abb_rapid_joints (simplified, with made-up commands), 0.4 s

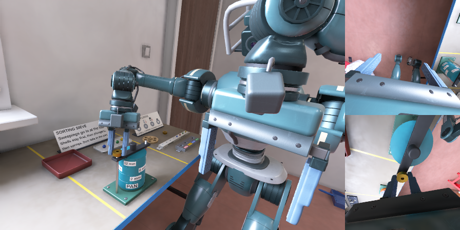R joints 98 65 -92 122 -88 79 -165, 416 -228 164, 18 16 -97, -67 74 0, 29. L joints 116 36 -95 94 -68 99 -121, 457 151 291, 0 0 -100, 0 -100 0, 110. Torso joints 307. Base. Camera 685 210 439, -72 -63 -28, -67 73 10
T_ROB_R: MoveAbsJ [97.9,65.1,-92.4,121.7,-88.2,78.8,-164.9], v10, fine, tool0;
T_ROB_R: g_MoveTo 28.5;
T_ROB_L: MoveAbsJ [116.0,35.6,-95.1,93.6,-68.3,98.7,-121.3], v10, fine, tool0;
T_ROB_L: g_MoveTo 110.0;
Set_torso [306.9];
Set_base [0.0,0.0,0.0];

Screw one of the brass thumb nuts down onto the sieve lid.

T_ROB_R: MoveAbsJ [97.6,65.1,-92.7,121.7,-88.4,78.7,-165.0], v10, fine, tool0;
T_ROB_R: g_MoveTo 40.5;
Set_base [0.1,0.0,0.0];
